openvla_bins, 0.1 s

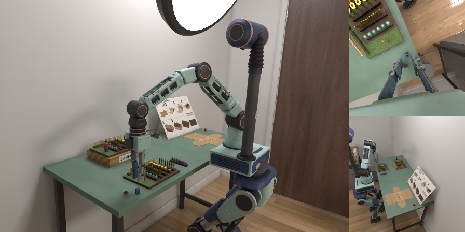R -153 246 1030, -3 97 22, 67 19 -72, 30. Base. Camera 554, 3 -98 -22

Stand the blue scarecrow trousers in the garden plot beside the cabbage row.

128 129 128 129 130 128 55 128 128 128
